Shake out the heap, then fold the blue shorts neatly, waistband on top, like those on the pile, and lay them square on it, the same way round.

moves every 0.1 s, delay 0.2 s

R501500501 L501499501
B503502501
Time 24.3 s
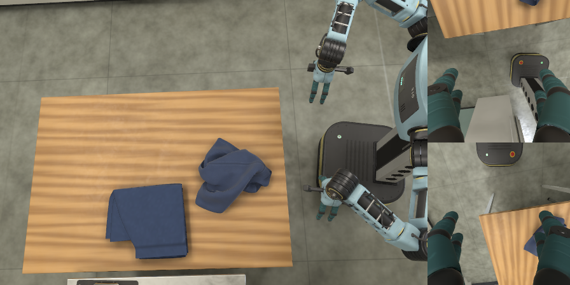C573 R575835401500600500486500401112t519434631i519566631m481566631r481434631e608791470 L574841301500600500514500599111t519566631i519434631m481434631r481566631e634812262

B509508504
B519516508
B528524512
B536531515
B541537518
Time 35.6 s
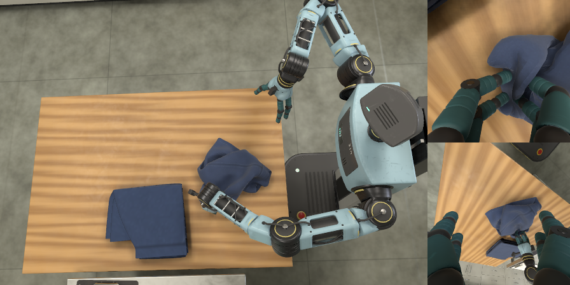C573 R534844387474595482554499416112t519434631i519566631m481566631r481434631e578807465 L478903307500600501538500592003t519531629i519511624m481509625r481527630e537816268

L501497499
L501497499
L501497499
L501496499i500526476
L501495499
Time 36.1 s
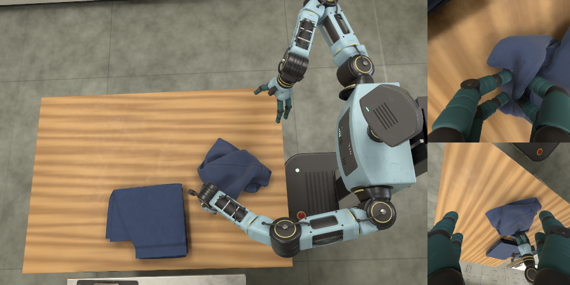C573 R534844387474595482554499416112t519434631i519566631m481566631r481434631e578807465 L478902306500600500538500592003t518530630i519511624m481509625r481527630e537815268

L501493499
L501490499
L501487499
L501481500
L501475500
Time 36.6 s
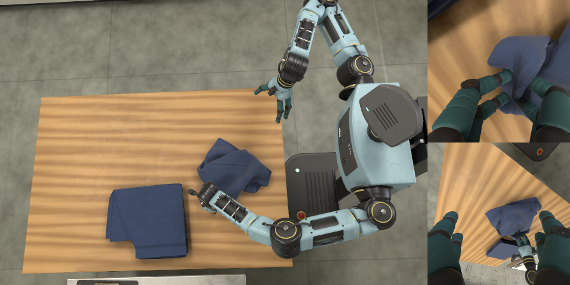C573 R534844387474595482554499416112t519434631i519566631m481566631r481434631e578807465 L478899306500600500538500592003t518530630i519511625m481509625r481527630e537814267

L501469499
L501466499
L501463499
L501465500e503482499
L501475499
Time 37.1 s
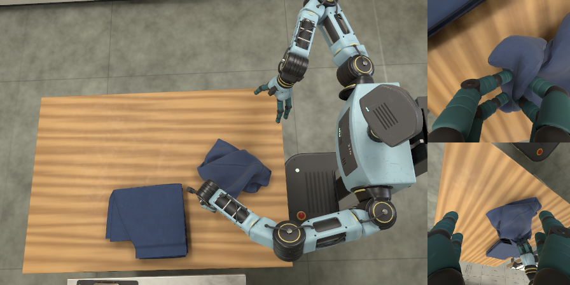C573 R534844387474595482554499416112t519434631i519566631m481566631r481434631e578807465 L478888306499600500538500592003t518530630i519511625m481509625r481527630e538809265

L501486499
hold
hold
hold
hold
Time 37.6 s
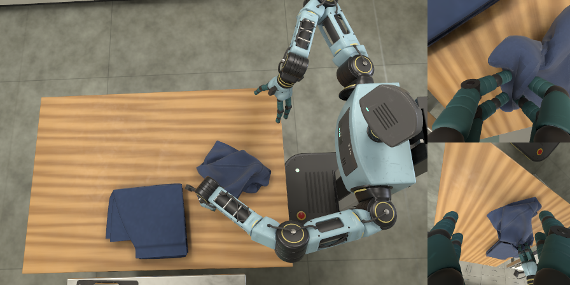C573 R534844387474595482554499416112t519434631i519566631m481566631r481434631e578807465 L478880306500600500538500592003t518530630i519511625m481509625r481527630e539804264

hold
hold
L502499499
hold
L502499499
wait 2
L503490501501500501500
L504479503501500503500
L507463506502500506500
L509452509503500507500
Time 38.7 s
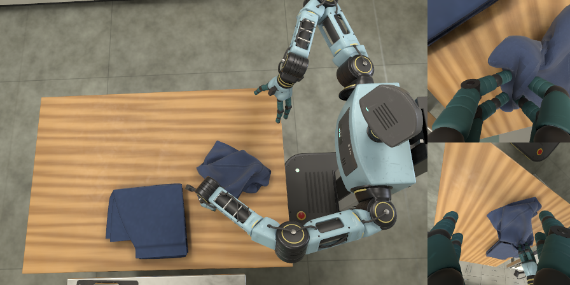C573 R534844387474595482554499416112t519434631i519566631m481566631r481434631e578807465 L479879306500600500538500592003t518530630i519511625m481509625r481527630e539803263

L510445510504500508500e514471487
L510443511504501509500
L510442510504500509500
L510442510504500509500
L509441509504500508500
